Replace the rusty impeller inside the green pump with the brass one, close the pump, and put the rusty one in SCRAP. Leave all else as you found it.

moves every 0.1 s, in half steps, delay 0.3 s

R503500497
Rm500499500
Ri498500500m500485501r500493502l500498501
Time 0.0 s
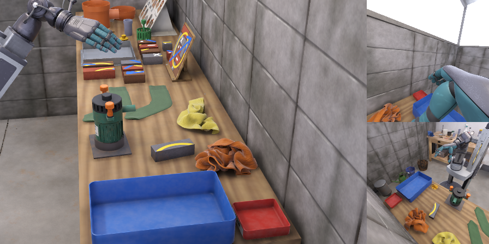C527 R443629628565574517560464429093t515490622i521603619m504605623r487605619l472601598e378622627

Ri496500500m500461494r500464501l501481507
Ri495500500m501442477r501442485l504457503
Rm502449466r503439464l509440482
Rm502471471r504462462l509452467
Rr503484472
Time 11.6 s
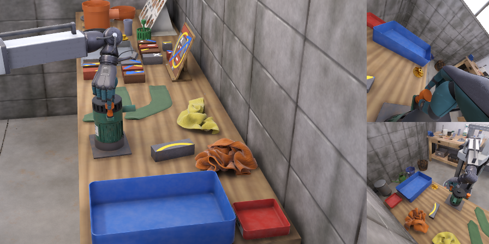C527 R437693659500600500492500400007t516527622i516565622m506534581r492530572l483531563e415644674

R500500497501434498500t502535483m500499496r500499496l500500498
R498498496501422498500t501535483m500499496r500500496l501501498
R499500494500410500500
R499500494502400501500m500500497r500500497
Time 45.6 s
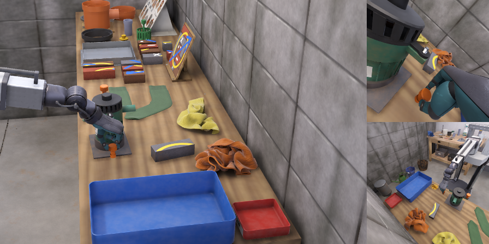C527 R440727642500600500596500526007t515527622i515566623m507532570r492529564l483531556e391671625

R500508497500504500500
hold
hold
hold
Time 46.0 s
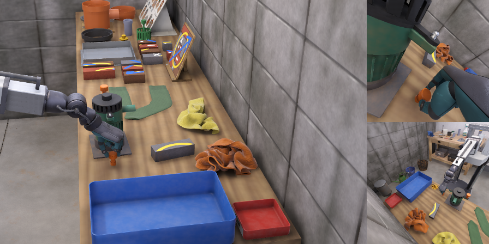C527 R440733642500600500599500516007t515527622i515566623m507532570r492529564l483531556e390677628

R501502498
R501504498
R501506498
R501506498
R501506498
R501506498
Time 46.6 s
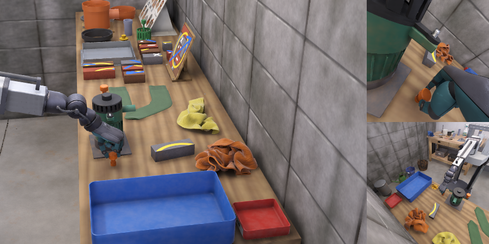C527 R440733642500600500599500515007t515527622i515566623m507532570r492529564l483531556e390677628

R501508498
R501500498
hold
hold
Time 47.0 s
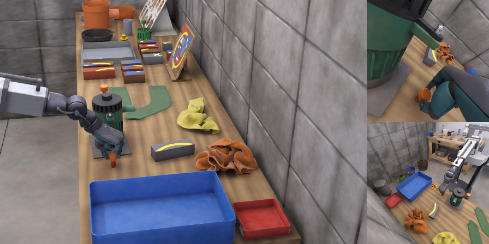C527 R440735642500600500599500515007t515527622i515566623m507532570r492529564l483531556e390678628

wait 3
Ri503482496
Rt501509498i501491499
Rt500499500i499500500r500500501
Ri500501500r500499500
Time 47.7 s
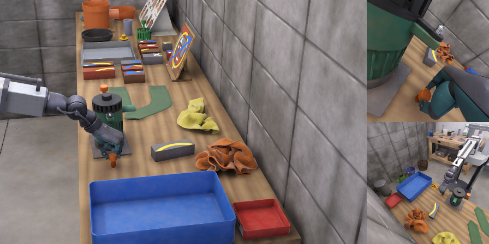C527 R440735642500600500599500515007t515527622i515566623m507532570r492529564l483531556e390678628

Ri500501500r500500499
Rt500500499i500501500r500500499
Rt500499500i500501500
Rt500495500i500506500m500500502r500500501l500500502
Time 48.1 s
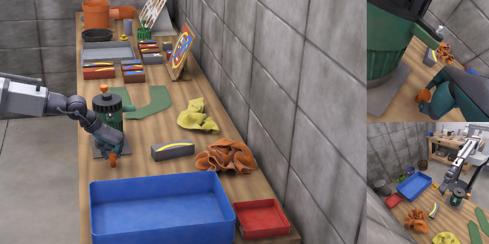C527 R440735642500600500599500515010t515525622i515567623m507532570r493529565l483531556e390678628

Rt500492500i500509500m500502506r499501506l500500506
Rt500494500m500501506l499500509
Rt500498500m499503511r499502509l500499508
R501496498i500501500m499502507l500501507
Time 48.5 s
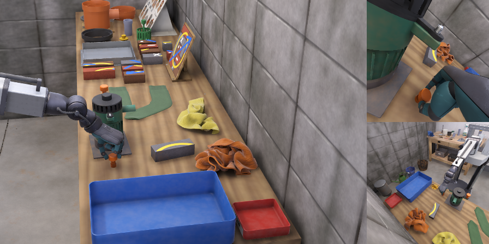C527 R440735642500600500599500515012t515523622i515569623m507532571r493529564l483531557e390678628

R498476499500506500500m500502505r500501506l500502504
R497454500500514500500m500501503r500501503l500502504
R492442506500522500500m500501503
R487438513500528500500m500501503l500500503
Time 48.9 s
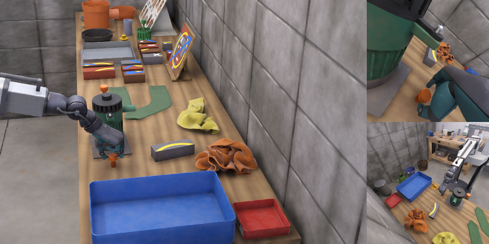C527 R440735642500600500599500515023t515518622i515577623m506534581r492530574l482531566e390678628

R479440519499532502500m500501503l500500501
R477442522499534502500l500500501
R475444524500536500500
R475446524500536500500
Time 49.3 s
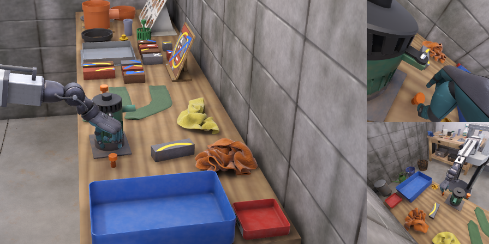C527 R438723643500600500600500500023t515518622i515577623m506536585r492531578l482532570e387669632

R474446525499534502500
R474444525499534502500
R472444524500536500500
R474446522500536500500
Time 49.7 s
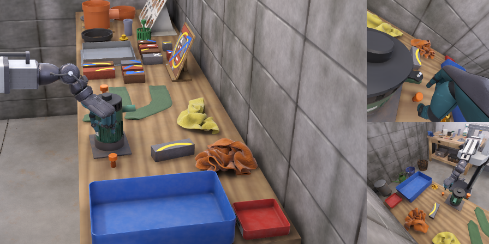C527 R433711649500600500597500474023t515518622i515577623m506536587r492531578l482532570e382658643

R475444524499536502500
R477446525500534503500
R479452529500534503500
R485458534499536502500
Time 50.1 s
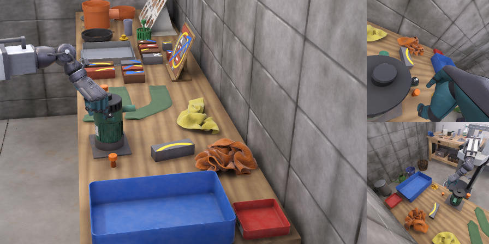C527 R426699654501600500586499450023t515518622i515577623m506536587r492531578l482532570e378649653

R493470543499536502500
R499482551502534501500
R507492558502534501500
R512496561499536502500
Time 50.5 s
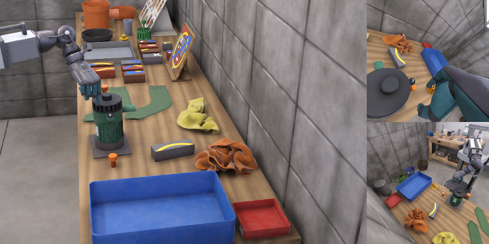C527 R421688661500600500570500429023t515518622i515577623m506536587r492531578l482532570e378640664

R515500564499536502500
R515502564502534501500
R513500565502534501500
R513500563499534502500
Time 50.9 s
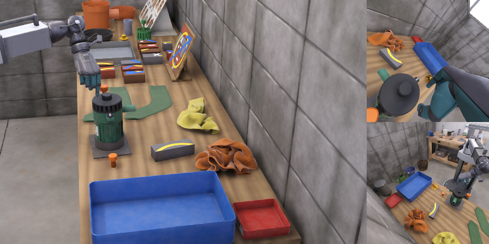C527 R422685673500600500549500413023t515518622i515577623m506536587r492531578l482532570e385637680

R514500558499532502500
R512500551502528501500
R509500539502522501500
R505500525500514500500
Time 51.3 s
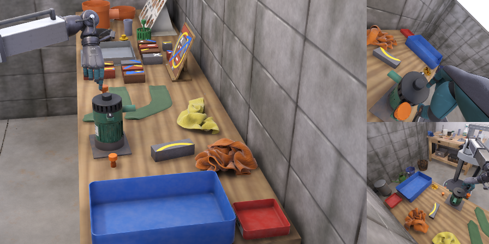C527 R424685687500600500525500403023t515518622i515577623m506536587r492531578l482532570e395637697

R503500513500506500500
R502500504502502501500
R501500498
hold
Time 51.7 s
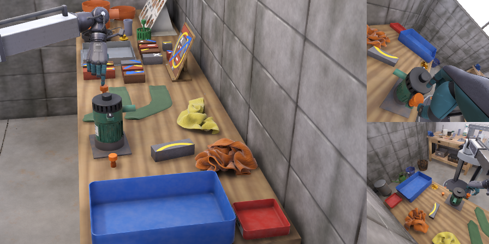C527 R426685697500600499508499400023t515518622i515577623m506536587r492531578l482532570e402637707

hold
hold
R503516497500504500500
R503534497500508500500
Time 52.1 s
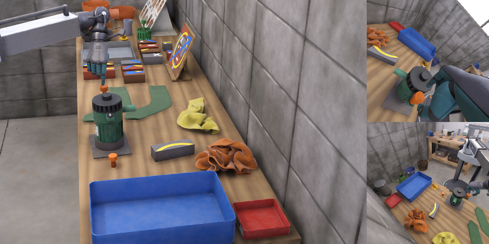C527 R426685697499600500507500400023t515518622i515577623m506536587r492531578l482532570e402637708

R501538498500510500500
R501530498501508498500
R501518498
R500506497500502500500
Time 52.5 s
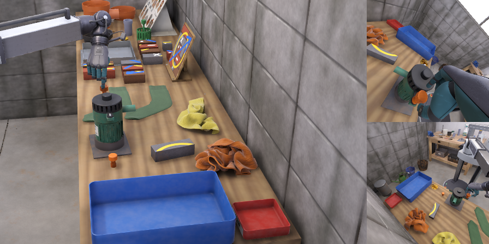C527 R426690697500600500503500400023t515518622i515577623m506536587r492531578l482532570e403640708

hold
R501498498
Rt500502500i500498500
Rt500505500i500495500
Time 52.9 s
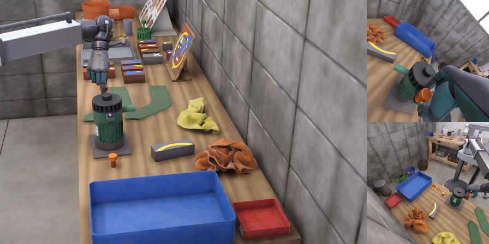C527 R426693697500600500500500400023t515518622i515577623m506536587r492531578l482532570e404644708

Rt500508500i500492500
Rt500510500i500490500
Rt500511500i500489499
Rt500502499i500497500
Rt502516494i503483496m500499497r500499497l501500498
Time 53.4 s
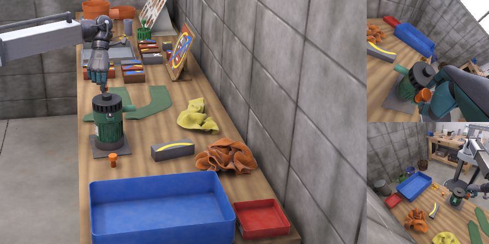C527 R426693697500600500500500400014t515524622i515571623m506536587r492531578l482532570e404644708

Rt504529487i505469490m500498496r500499496l501499496
R500498497500498500500t505535483i507463485m500498496r500499496l502499496
R503498497500488500500i505464485m500498496r500499496l502499496
R503498497500474500500t505536482i505462484m500498496r500499496l502500496
R500498497502464501500m500499496r500499496l501499496
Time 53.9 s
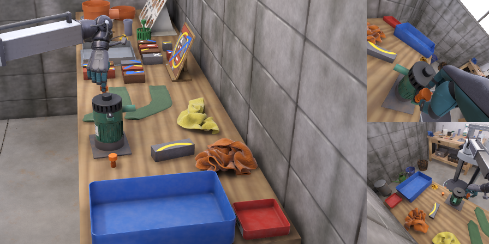C527 R426693697500600500500500400008t515528622i518566623m506535584r492531575l482532567e404644708

R501498498502460501500m500499496r500499496l501499496
R503498497501452498500m500499496r500499496l500499496
R503500497501444498500m500499496r500499496
R501500496501434498500m500499496r500499496
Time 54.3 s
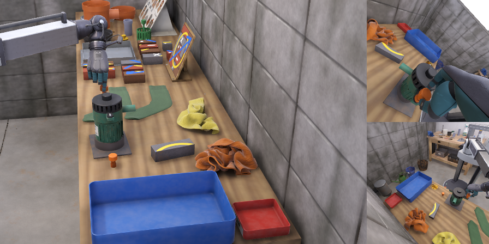C527 R426693697499600500520500402006t516528622i515566623m507533579r492529571l484531562e400644707

R503500497500426500500t503536482m500499496r500500496l500501499
R501500498502412501500
R501500498503402500500m500500497r500500497l500501499
R500500497503396500500
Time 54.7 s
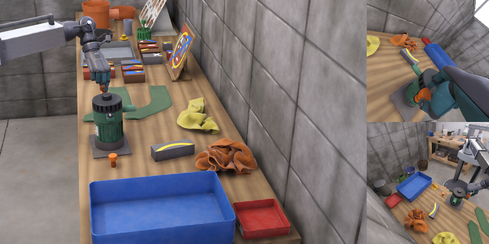C527 R426693697500600500561500421006t516528622i515566623m507532574r492528567l483530558e390644701

R500500497503394500500
R500500497503394500500
R500500497503394500500
R500500497504396501500
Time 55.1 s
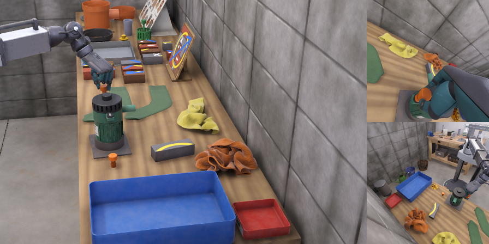C527 R426693697499600499598501481006t516529622i515567623m507532571r492528565l483531557e380644685

R500500497503394503500
R500500497503396503500
R501498498503394503500
R501498498503394503500
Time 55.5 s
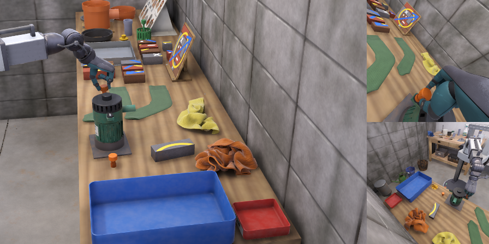C527 R426693697500600499583500555005t516529621i515567623m507532571r492528564l483531557e383644667

R500498497503394503500
R500498497503394503500
R501498498502400504500
R501498498500436503500
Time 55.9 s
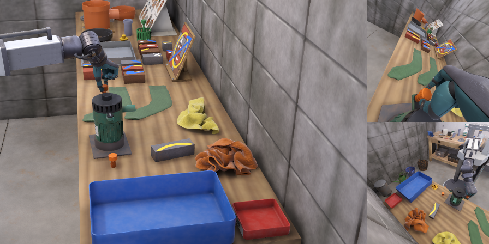C527 R426693697501600499521501598006t515529622i515567623m507532571r492528564l483531557e399644659

R500498497500476503500
hold
hold
Rt502527489i505469490m500500499
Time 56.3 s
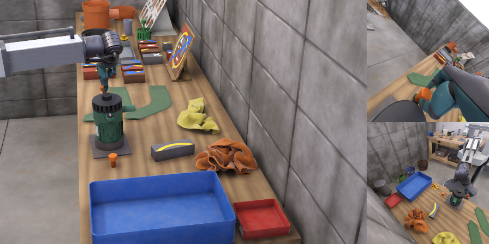C527 R426693697501600500464500593006t516529622i515567623m507532571r492528564l483531557e416644662

Rt501510497i502489498
Rt500499500i499500500m500500501r500500499
Ri498500500m500500501r500500501
R501498498t501500500i499500500r499500500
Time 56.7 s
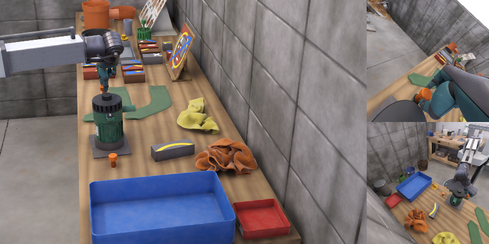C527 R426693697500600500464500593006t514529622i516567623m507532571r492528564l483531557e417644662

Rt501500500i500501500r500500499
Rt501498500i500503500r500500499
R501500498500504500500t501493500i500507500m500501503r500500503l500500504
R501500498500526500500t501493500i500506500m500500507l500500505
R500500497499552502500t501496500i500503500m500502510r499502508l500501510
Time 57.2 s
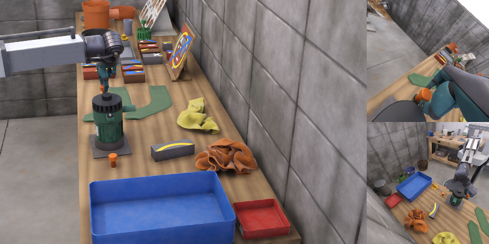C527 R426693697500600500464500593010t514526622i515570623m507532571r492528565l483531557e417644662

R500498497499578502500i500499500m500501505r499501506l500500505
R500498497500598500500t500501500m500501503
R500500497498610499500m500501503r500501503l500501502
R498500499498612499500r500501503
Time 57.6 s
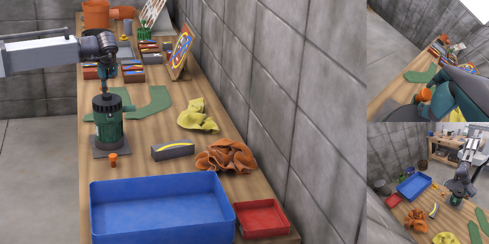C527 R426693697499600499490501599019t515520622i515575623m507533579r492529571l482531564e412644660

R500500500500610497500m499501503r500501503l500501502
R501500498500610497500m499501503r500501503l500501505
R501498498497612497500m500501503
R501498498497612497500m500501503r500501501
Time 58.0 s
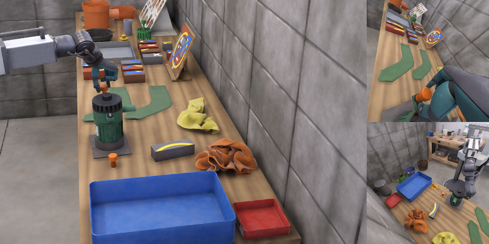C527 R426693697498600499564502577018t515521622i515574623m507534583r491530576l482532566e393644660

R503498500497612497500m500501502
R503500500497610497500
R503500500497612497500
R501500498497612500500
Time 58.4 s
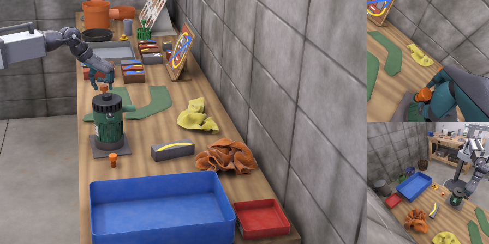C527 R426693697499600501600501506019t515521622i515574623m506535586r491531579l482532570e380644674

R501498498497612500500
R501498498497612500500
R501500498497612503500
R503500500497604503500
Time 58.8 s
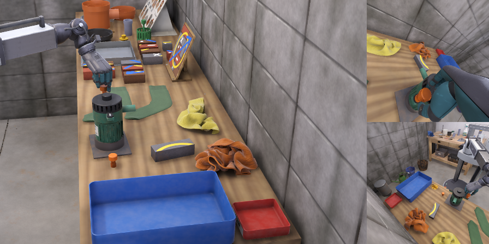C527 R426693697500600501572501431019t515521622i515574623m506536587r491532579l482533570e384644693

R503498500497566503500
R501498498497524503500
hold
hold
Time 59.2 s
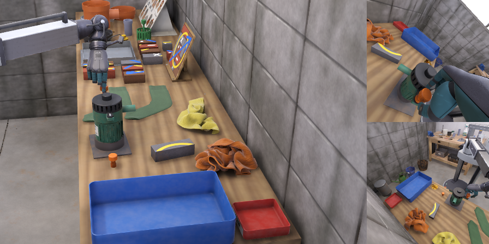C527 R426693697501600501505501400019t515521622i515574623m506536587r491532579l482533570e401644707

Rt500502500i500493499
Rt500505500i501490499
Rt500508500
R501500498500502500500t500501500i500502500
Rt500504499i500496500m500500499r500499498l500500499
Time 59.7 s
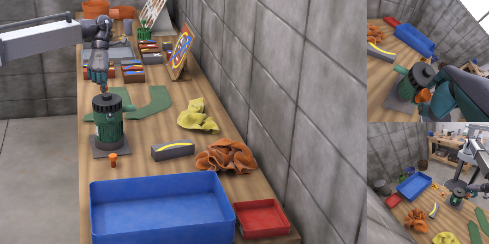C527 R426693697500600500500500400018t515521622i515572623m506536587r491532579l482533570e404644708

R501500498500496500500t501511496i501488497m500499496r500499496l501499497
R501500498502474501500t502518494i503481495m500498496l501499496
R501500498502448501500m500498496r500499496l502499496
R500498497501420498500t501517495i503481496m500498496r500499496l501499496
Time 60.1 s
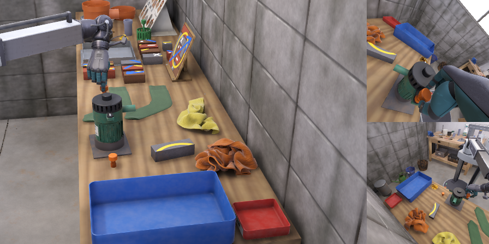C527 R426693697500600500499500400012t515525622i515568623m506536587r491531578l482533570e404644708

R500500497501400498500m500498496r500499496l501499496
R501500498501392498500m500499496r500499496l501499496
R501500498503390500500m500499496r500499496l501500496
R500500497503388500500m500499496r500499496l501500497
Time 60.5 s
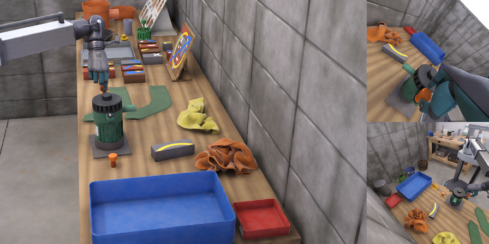C527 R426693697500600500534500406008t516527621i516567623m506534582r492530574l483531565e395644705

R500500497503390500500i503481495m500499496r500499496l500500497
R500500497503388500500m501499496r500499496
R500500497503388500500
R500500497503388500500m500500497r500500497l500501499
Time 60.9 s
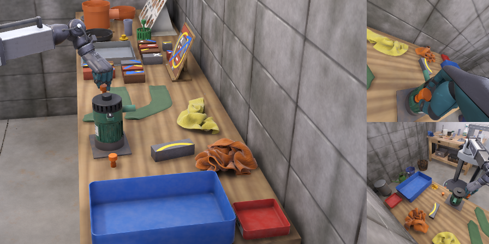C527 R426693697499600500592501460007t516527621i515567623m506532577r492529569l484531560e381644688

R500500497504388501500
R500500497504390501500
R500500497503388503500t501515495i502480495m500501498r500501497
R501498498503388503500
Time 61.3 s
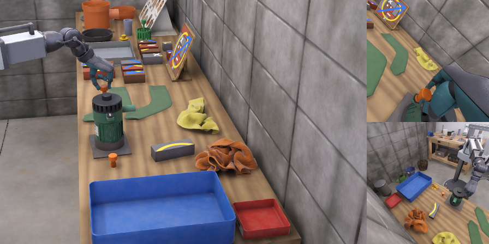C527 R426693697500600498592501540006t516528621i516567623m507532573r492528566l483530557e382644669

R503498497503388503500
R501498496503388503500
R501498496503396503500
R503498497502434504500
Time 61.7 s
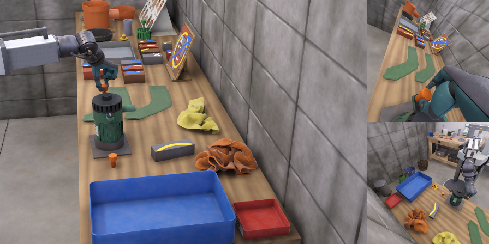C527 R426693697501600499533501594007t515528621i515567623m507532570r492529564l483531556e398644659

R503498497500474503500
hold
hold
Rt500512496i502485497
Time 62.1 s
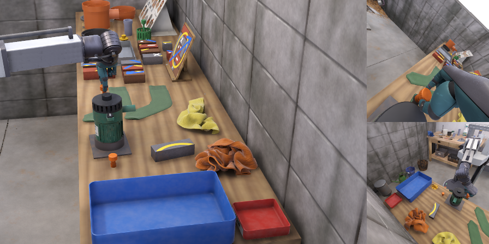C527 R426693697501600500466500594007t516527621i515567623m507533570r492529564l483531556e416644662

Rt500504499i501495499r500500499
Rt500499500i500501500r500500501l501500500
R500498497500504500500r499500500l500500499
R500498497500526500500t500499500r500500499l499500500
R501500498500552500500t500499500i500500499r500500499l500500501
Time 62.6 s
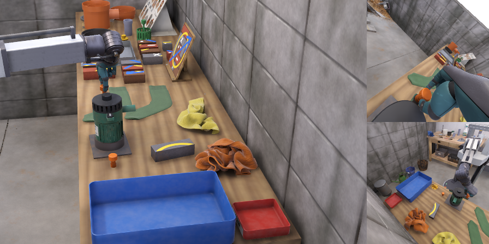C527 R426693697500600500464500593008t516527622i515568623m507533570r492529564l483531556e417644662

R501500498500580500500t500497500i500502500l500500501
R500500497500600500500t500496500i500504500
R500500497500608500500t500497500
R498500499500612500500t500498500m500500506r500500503l500501504
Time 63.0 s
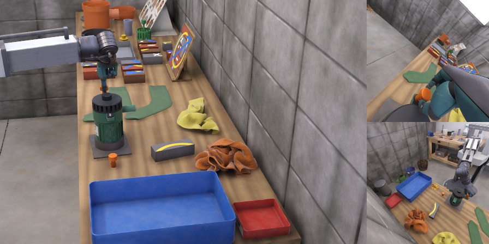C527 R426693697500600499490501600011t516526622i515570623m507533570r492529564l483531556e412644660

R500498500498612499500m500501506r499501510l500500506
R500498500497610497500m500502508l500500507
R501500498497610497500m500501505r499502509l500500510
R501500498500612497500m499500507l500501508
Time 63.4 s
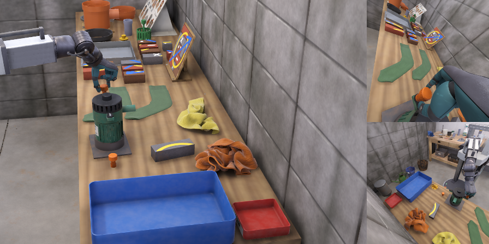C527 R426693697498600500565501576016t516522622i515573623m507533573r492529566l482532558e392644660

R503500500498612499500m499501506l500501502
R503500500496612499500i500501500m500501505r500501501l500501502
R501498498496612499500m500501503l500501502
R501498498496612499500m500501503l500500503
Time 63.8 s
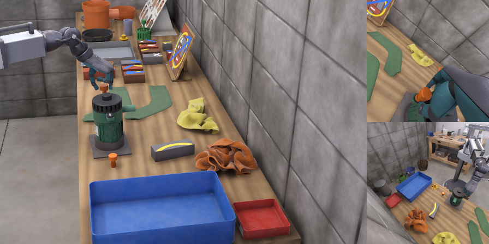C527 R426693697499600501600501505017t516522622i515573623m507534581r491531577l482532568e380644674

R501500498497612500500
R502500501497612500500m500502502
R503500500496612502500
R501498498497604503500
